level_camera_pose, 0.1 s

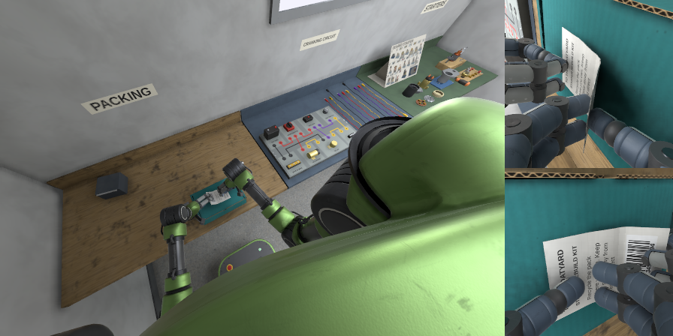R -148 818 324, -55 82 -18, -68 -56 -47, 6, tips 0 -12 146, 12 11 146, -12 11 147. L -217 811 284, 48 57 67, -53 80 -30, 0, tips 0 6 145, 12 -6 146, -12 -7 146. Base. Camera 919, 0 87 50, 100 0 0
R463704331445582482432444453006t500500500i500500500m500500500 L446703321548557567447580470000t500500500i500500500m500500500 B500500500

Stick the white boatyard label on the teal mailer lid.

R463708331445581482432444453007i500500501 L446703321548558566447579470001t500492496i500507497m500508496
